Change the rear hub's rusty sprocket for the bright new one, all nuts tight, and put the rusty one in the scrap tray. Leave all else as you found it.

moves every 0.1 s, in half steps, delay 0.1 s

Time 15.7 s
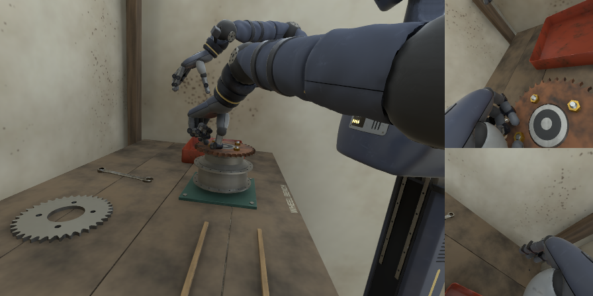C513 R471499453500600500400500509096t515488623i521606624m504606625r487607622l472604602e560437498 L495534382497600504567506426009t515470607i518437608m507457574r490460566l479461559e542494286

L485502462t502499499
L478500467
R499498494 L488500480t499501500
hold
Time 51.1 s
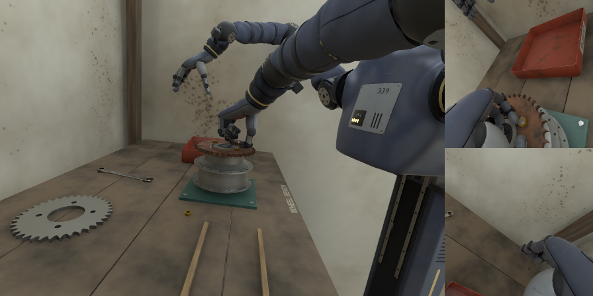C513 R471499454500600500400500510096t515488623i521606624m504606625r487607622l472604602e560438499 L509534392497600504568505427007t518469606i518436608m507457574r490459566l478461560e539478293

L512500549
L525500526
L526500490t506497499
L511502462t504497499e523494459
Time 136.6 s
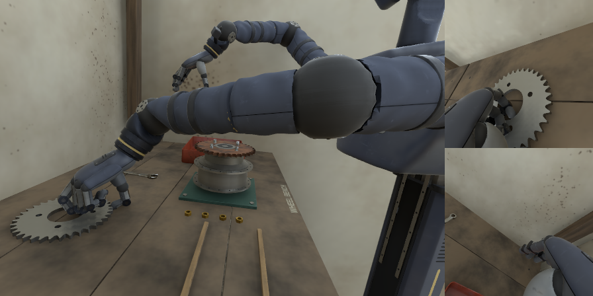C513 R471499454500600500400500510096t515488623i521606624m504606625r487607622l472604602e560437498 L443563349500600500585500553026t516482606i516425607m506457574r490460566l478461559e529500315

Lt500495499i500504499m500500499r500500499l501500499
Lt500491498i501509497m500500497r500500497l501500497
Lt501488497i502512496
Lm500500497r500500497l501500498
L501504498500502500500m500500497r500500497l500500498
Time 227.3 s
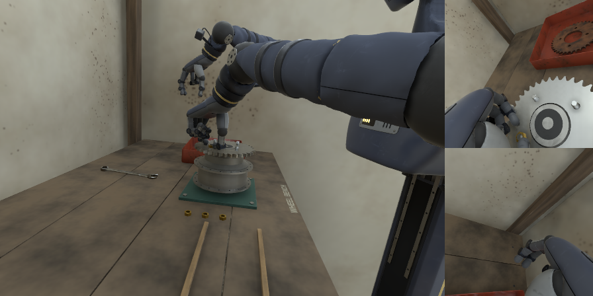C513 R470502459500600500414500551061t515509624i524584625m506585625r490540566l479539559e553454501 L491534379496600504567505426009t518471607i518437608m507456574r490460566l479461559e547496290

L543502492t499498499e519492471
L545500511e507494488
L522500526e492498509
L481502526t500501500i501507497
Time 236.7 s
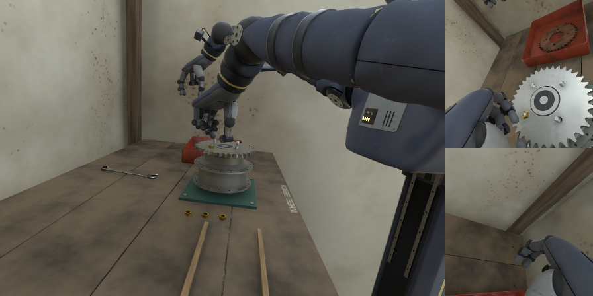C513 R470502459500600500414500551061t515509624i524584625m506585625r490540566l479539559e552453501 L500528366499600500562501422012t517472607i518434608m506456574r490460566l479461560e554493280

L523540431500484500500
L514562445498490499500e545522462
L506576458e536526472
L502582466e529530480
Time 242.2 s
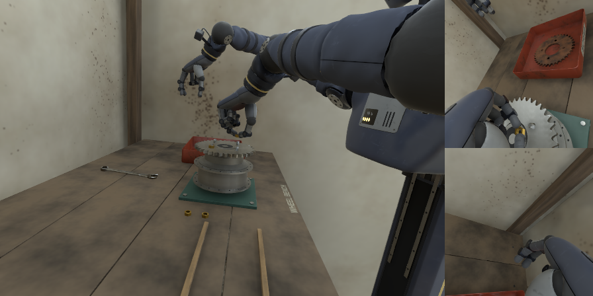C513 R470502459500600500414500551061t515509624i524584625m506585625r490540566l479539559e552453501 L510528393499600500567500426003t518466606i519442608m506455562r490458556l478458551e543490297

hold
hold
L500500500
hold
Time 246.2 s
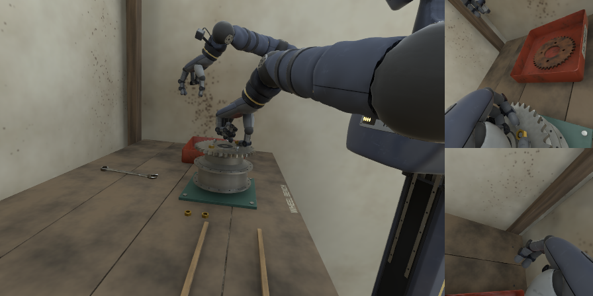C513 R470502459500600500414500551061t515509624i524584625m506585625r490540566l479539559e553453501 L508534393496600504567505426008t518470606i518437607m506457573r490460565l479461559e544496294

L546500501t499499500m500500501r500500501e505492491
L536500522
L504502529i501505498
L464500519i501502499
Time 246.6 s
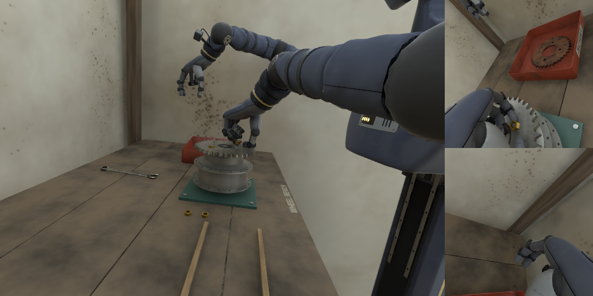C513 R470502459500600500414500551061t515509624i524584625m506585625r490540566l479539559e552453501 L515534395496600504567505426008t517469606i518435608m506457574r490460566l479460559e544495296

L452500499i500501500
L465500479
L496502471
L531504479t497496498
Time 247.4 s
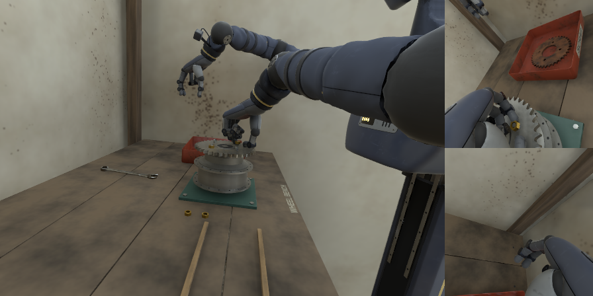C513 R470502459500600500414500551061t515509624i524584625m506585625r490540566l479539559e552453501 L515534395496600504567505426008t517469606i517435608m506457574r490460566l479460559e544496296

L452500499t500501501e495494509
L460500480i500500499e505494491
L470502480t496497499i499499500e505496491
L481504492t496496498i500499500
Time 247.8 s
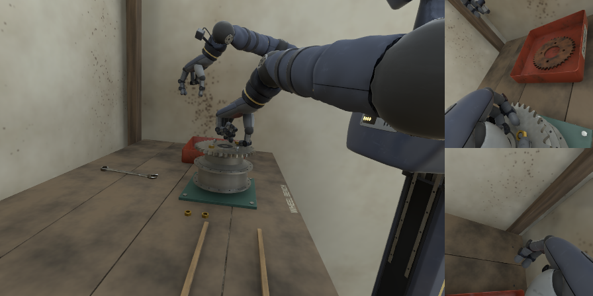C513 R471501459500600500414500551061t515509624i524584625m506585625r490540566l479539559e552453501 L507533394496600504567506426009t519471608i518437607m506457574r490460566l479460559e544494296

hold
Lt499499500
L507500498
L529502490
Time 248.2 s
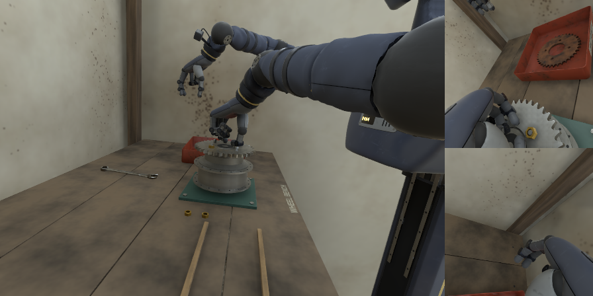C513 R470502459500600500414500551061t515509624i524584625m506585625r490540566l479539559e552453501 L506534394496600504567505426007t517468606i518437608m506457574r490460566l479460559e544494295

L547502487t500501501
L548500501
L535500521t501502501
L503502528i501506498
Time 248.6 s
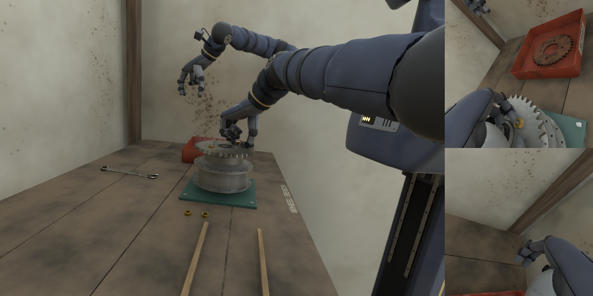C513 R470502459500600500414500551061t515509624i524584625m506585625r490540566l479539559e552453501 L513534393496600504568506426010t517469606i517431609m506457574r490460566l479460559e544495294

L464500519i500505499
L452500499i500501500
L465500479
L497502472t496496499
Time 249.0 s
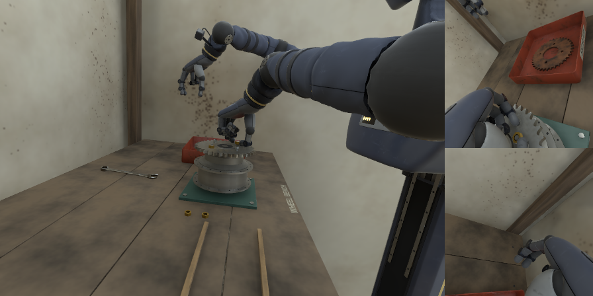C513 R471502459500600500414500551061t515509624i524584625m506585625r490540566l479539559e552453501 L509534395497600503567505426011t522473608i518437608m506457574r490460566l479460559e544495296

L532504480t496496498
L546502501
L535500521t500501500e493494512
L506502531
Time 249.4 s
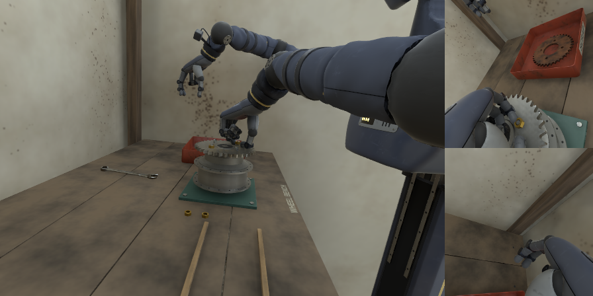C513 R470502459500600500414500551061t515509624i524584625m506585625r490540566l479539559e552453501 L514534394496600504567506426008t517468606i517433609m506457574r490460566l479460559e544495294

L465500520t501501501i501505499
L452500499i500502500
L464500478i499500500
L496502471
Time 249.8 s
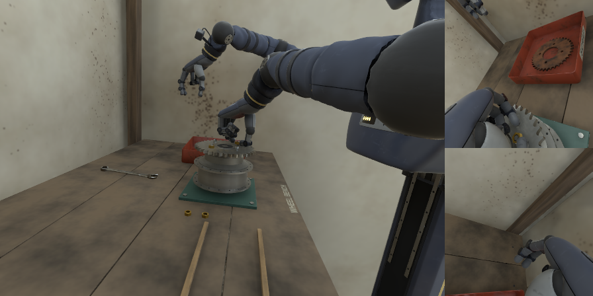C513 R471502459500600500414500551061t515509624i524584625m506585625r490540566l479539559e552453501 L508534394496600503567505426010t521472608i518438608m506457574r490460566l479460559e544495296

L529504480t496496498i500499500
L546502501t498499499
L538500520
L506502528i501505499
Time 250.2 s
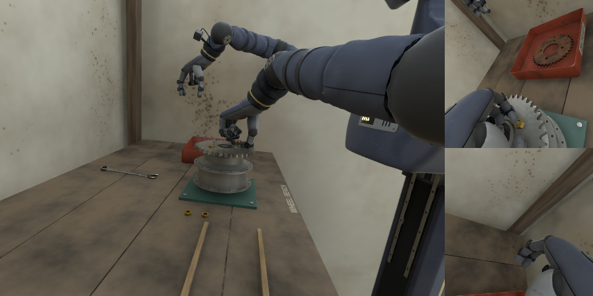C513 R470502459500600500414500551061t515509624i524584625m506585625r490540566l479539559e552453501 L513534393496600504568506426010t517469606i517432609m506457574r490460566l479460559e544495294

L465500520t501500500i501505498
L452500499i500502499e495494509
L460500480i499500500e504490493
L470502480i500499500e505498491
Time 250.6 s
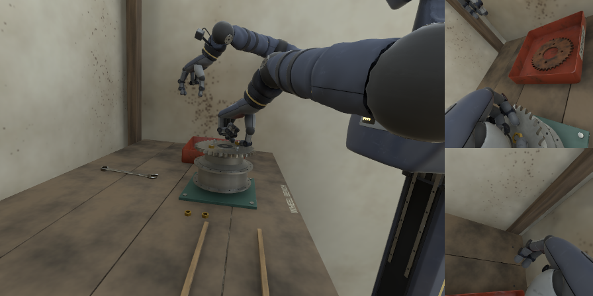C513 R471502459500600500414500551061t515509624i524584625m506585625r490540566l479539559e552453501 L509534395497600504567505426010t522472607i518437607m506457574r490460566l479460559e543494296

Lt496496498
L496502502t499499500
Lt499500501
L507500498
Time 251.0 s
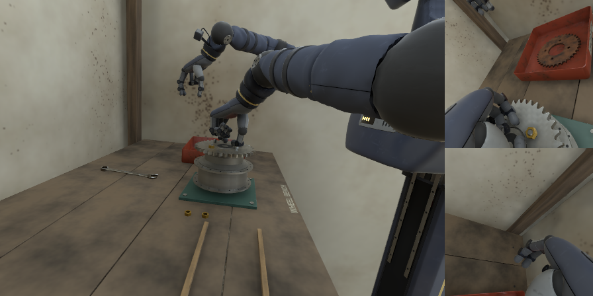C513 R470502459500600500414500551061t515509624i524584625m506585625r490540566l479539559e552453501 L505534394496600504567505426007t517468606i518437607m506457574r490460566l479460559e544495296

L527502489
L548502485
L548500501t500501501
L535500521
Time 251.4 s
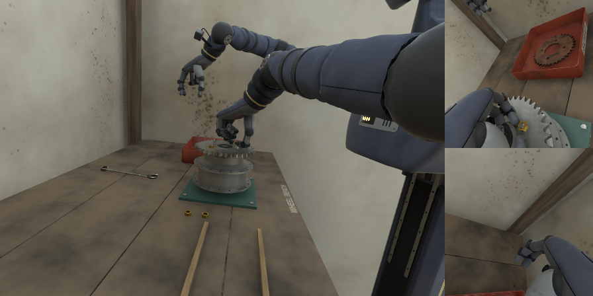C513 R470502459500600500414500551061t515509624i524584625m506585625r490540566l479539559e552453501 L512534392496600504568506426009t517468606i517433608m506457574r490460566l479460559e545495293

L503502528i501506499
L464500519t501501500i501506499
L450500501i500502500
L464500481
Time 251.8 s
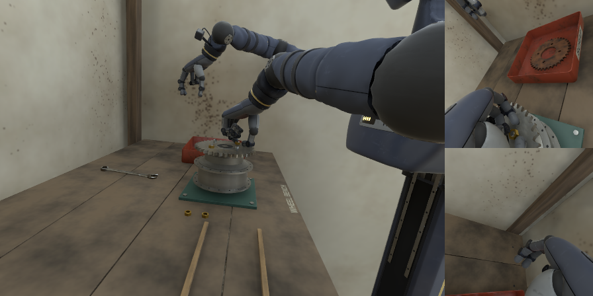C513 R470502459500600500414500551061t515509624i524584625m506585625r490540566l479539559e552453501 L510534396497600504567505426010t519472607i518438608m506457574r490460566l479460559e543495297

L496502471t497497499i500499500e513494475
L531504479t497496498
L547502503
L536500522t499500500
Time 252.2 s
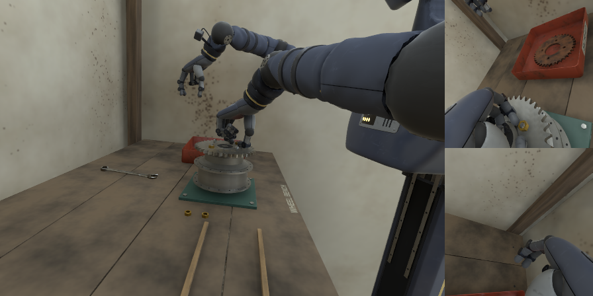C513 R470502459500600500414500551061t515509624i524584625m506585625r490540566l479539559e552453501 L512534392496600504568506427009t518469606i517432609m506457574r490460566l479460559e545495293

L504502529t500501501
L464500519i500505499
L452500499i500502500
L465500479i500501500
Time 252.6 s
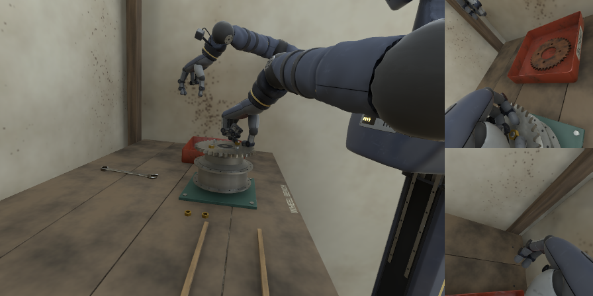C513 R470502459500600500414500551061t515509624i524584625m506585625r490540566l479539559e553453501 L510534396497600504567505426010t519472607i518437608m506457574r490460566l479460559e543495297

L496502471t496497499i500499500
L529504480t496496498
L547502503t499499499
L538500520
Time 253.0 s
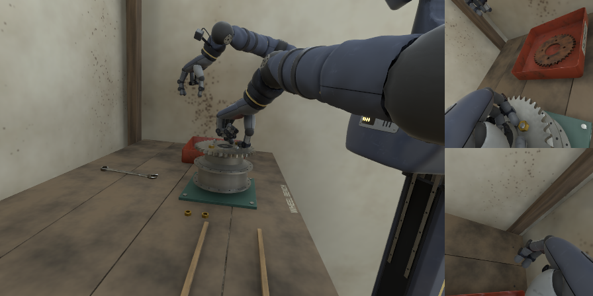C513 R470502459500600500414500551061t515509624i524584625m506585625r490540566l479539559e552453501 L512534392496600504568506427009t517469606i517432609m506457574r490460566l479460559e545495293

L506502528i501505498e487492523
L464500519i501505499e487494525
L450500501i500502500e495500509
L465502479i500500501e505498491
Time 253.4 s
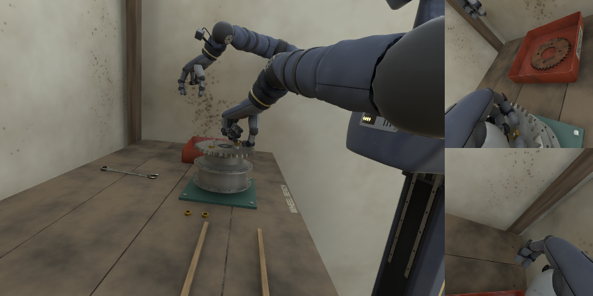C513 R470502459500600500414500551061t515509624i524584625m506585625r490540566l479539559e552453501 L510534396497600504567505426010t519472607i518437608m506457574r490460566l479460559e543495297

L496502471i500499500
L529502480t496496499
L546500501t499499500
L538500520
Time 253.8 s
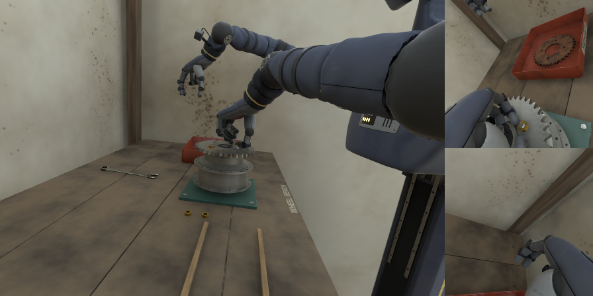C513 R470502459500600500414500551061t515509624i524584625m506585625r490540566l479539559e552453501 L511534392496600504568506426008t517468606i517434609m506457574r490460566l479460559e545494293

L504502529i501505498
L464500519t501501500i501505498
L452500499i500501500
L465500479
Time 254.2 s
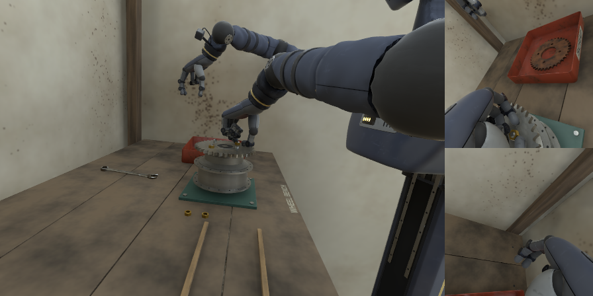C513 R470502459500600500414500551061t515509624i524584625m506585625r490540566l479539559e553453501 L510534396497600504567505426010t519472607i518437607m506457574r490460566l479460559e543495297

L496502471t496497499
L529504480t496496498
L546502501t499499500
L538500520
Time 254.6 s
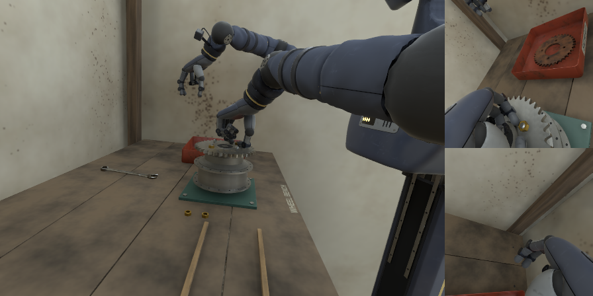C513 R470502459500600500414500551061t515509624i524584625m506585625r490540566l479539559e552453501 L511534392496600504568506426008t517469606i517434608m506457574r490460566l479460559e545495293

L506502528
L465500520i501505499e486490527
L452500499
L464502478i500501500
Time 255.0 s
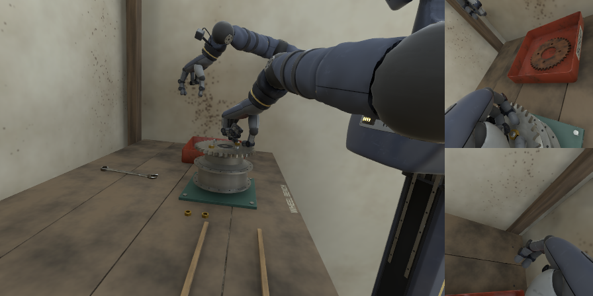C513 R470502459500600500414500551061t515509624i524584625m506585625r490540566l479539559e552453501 L510534396497600504567505426010t521472607i518437608m506457574r490460566l479460559e543494297

L496502471i500499500
L531504479t496496498
L546502501
L538500520
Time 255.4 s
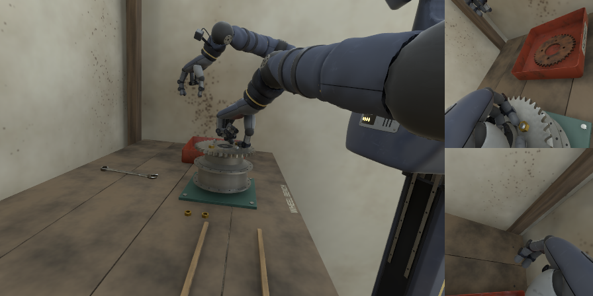C513 R470502459500600500414500551061t515509624i524584625m506585625r490540566l479539559e552453501 L511534392496600504568506427008t517469606i518434609m506457574r490460566l479460559e545495293

L506502531t501501501i501505499
L464500519i500505499
L452500499
L460500480t500499500i500500499
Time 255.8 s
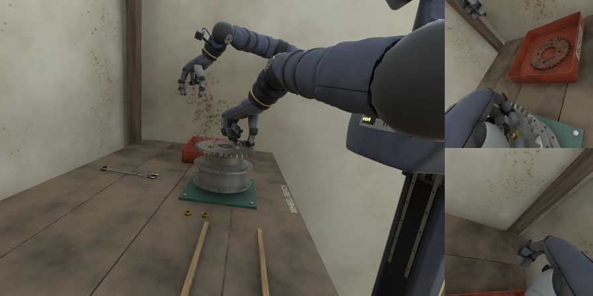C513 R470502459500600500414500551061t515509624i524584625m506585625r490540566l479539559e553453501 L510534396497600504567505426010t519472607i518437608m506457574r490460566l479460559e543495297

L470502480i500499500
L476504485t492495498
Lt490494497
Lt488493497
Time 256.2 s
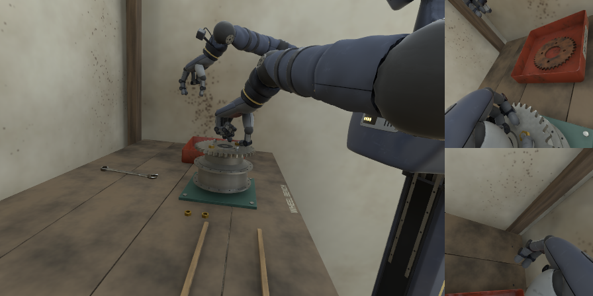C513 R471502460500600500414500551061t515509624i524584625m506585625r490540566l479539559e553453501 L508533395496600504567505426012t527474608i518437608m506457574r490460566l479460559e543495296

L482504488t487493497
L489504491t486492496
L498504496t486491496
L504502498t487491495
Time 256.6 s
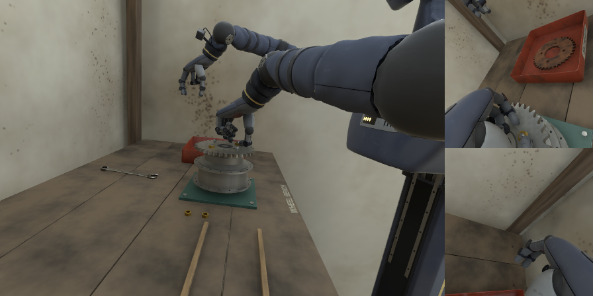C513 R471502460500600500414500551061t515509624i524584625m506585625r490540566l479539559e553453501 L510534396496600504567505426010t522472607i518437608m506457574r490460566l479460559e543495296

L508502499t489492495
L508500496t490493495
L505498494e504494493
L504496493e504492493
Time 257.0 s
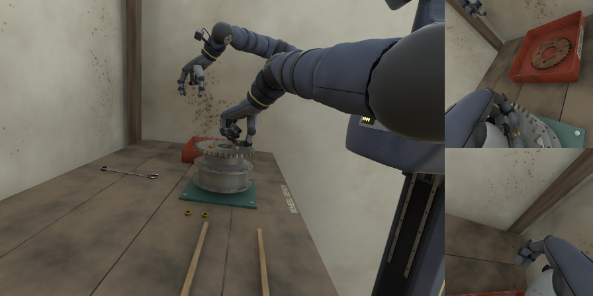C513 R470502459500600500414500551061t515509624i524584625m506585625r490540566l479539559e552453501 L512534396497600503567505426005t514466606i518437608m506457574r490460566l479460559e543495296

hold
Lt495498496
Lt496499497
Lt496500497
L502496494t497501498i500500501
L505498494t497502498
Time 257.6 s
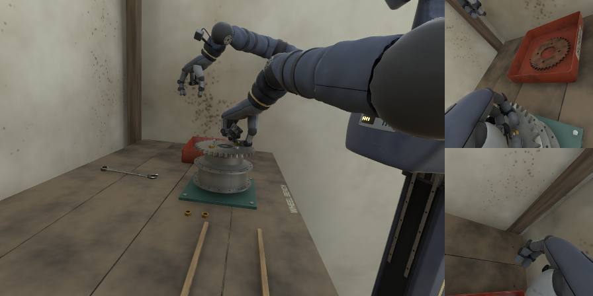C513 R470502459500600500414500551061t515509624i524584625m506585625r490540566l479539559e552453501 L513534396497600504567505426004t513465606i518437607m506457574r490460566l479460559e543495296

L509498495t498503498
L515498494
L519498495t499504498
L522498495t500505497
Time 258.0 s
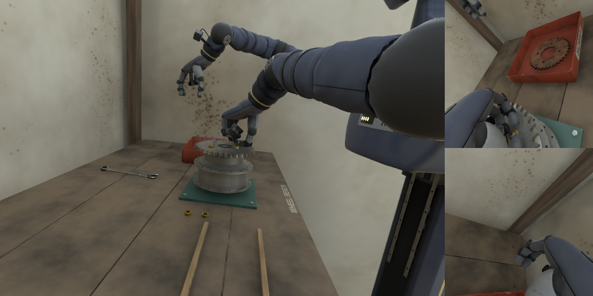C513 R469503460500600500414501551061t515509624i524584625m506585625r490540566l479539559e552453501 L513534396497600504568504426003t513465606i518437608m506457574r490460566l479460559e543494296

Lt501507497i499500501
Lt502508497
L508498496500500503500i499500501
Lt503509497
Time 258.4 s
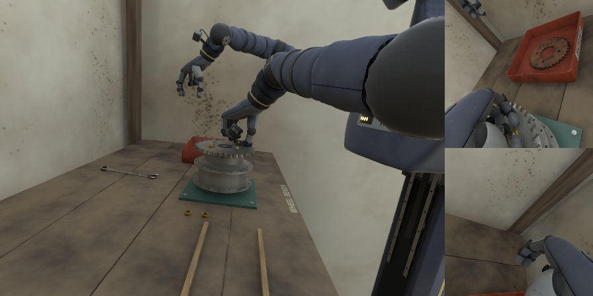C513 R469503460500600500414501551061t515509624i524584625m506585625r490540566l479539559e552453501 L512534396499600503568503427005t514467606i518438607m506457574r490460566l479460559e543494297

Lt503508496
Lt504508496
Lt505509497
Lt505509497i499498501
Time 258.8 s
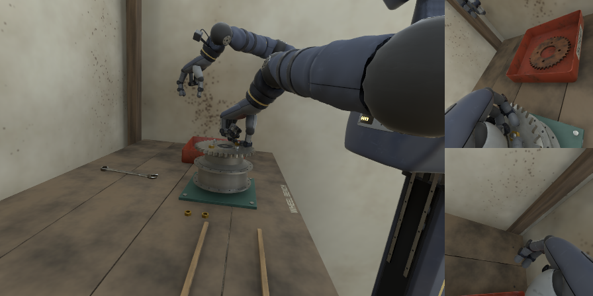C513 R469503460500600500414501551061t515509624i524584625m506585625r490540566l479539559e552453501 L512534396498600502568503426006t514469606i518438607m506457574r490460566l479460559e543494297

L515498491t506510498i499497502
L514498493502500501500t506510498
L514500493498500499500t507510499
L512500495498500496500t505510499i499497502
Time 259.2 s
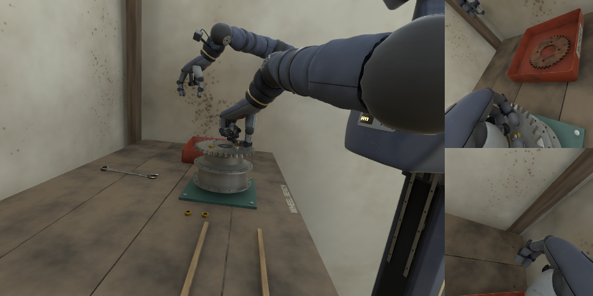C513 R469503460500600500414501551061t515509624i524584625m506585625r490540566l479539559e552453501 L511534396499600500567501426008t515470606i518438607m506457574r490460566l479460559e542493298

Lt506510499
Lt506510500i499496503
L514498493500498500500t504509500
Lt505509500i499495503
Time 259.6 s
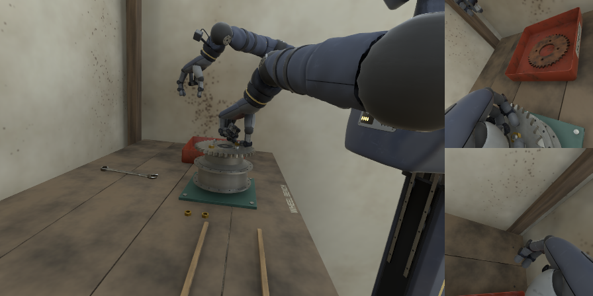C513 R469503460500600500414501551061t515509624i524584625m506585625r490540566l479539559e552453501 L511534396500600500567500426008t515471607i518438607m506457574r490460566l479460559e542493299

Li498495503
L514500493500500500500t505509500
L512498495497500497500i498495503
L511498496494500495500
L511498496492498494500i498495503
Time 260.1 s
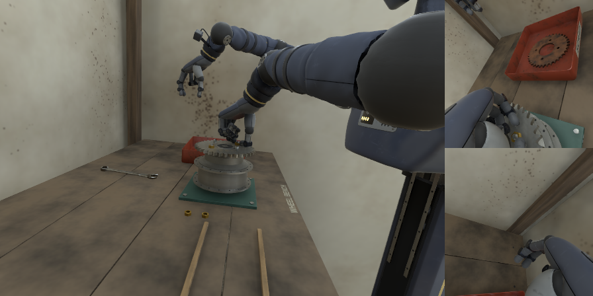C513 R470502459500600500414500551061t515509624i524584625m506585625r490540566l479539559e552453501 L512534396502600498567497426013t518475607i518436608m506457574r490460566l479460559e542492299

L504502498494498495500t499497500
Lt497493500i499500501
Lt497493500
L500504500t499496499i500500501
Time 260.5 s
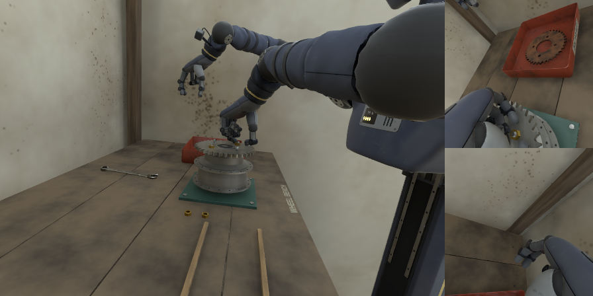C513 R470502459500600500414500551061t515509624i524584625m506585625r490540566l479539559e552453501 L513533396504600495568493427013t518474607i517435609m506457574r490460566l479460559e541491301

L501504498
Lt500499499i499500500
L501502498503500503500t500498499i500501500
L500500497508500506500t500498500
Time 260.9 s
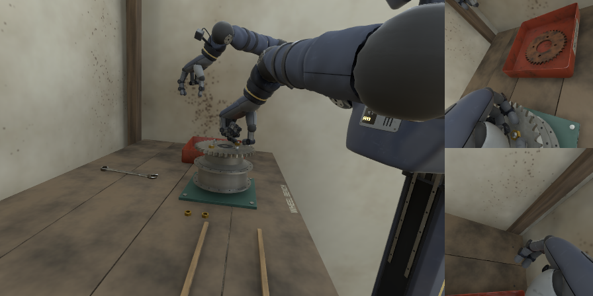C513 R470502459500600500414500551061t515509624i524584625m506585625r490540566l479539559e552453501 L512534396504600495567494426010t517470606i517435609m506457574r490460566l479460559e541492300

L499496494510502510500t500499501i500501500
L498494490511502512500
L493496489i500501499
L489500488503500503500
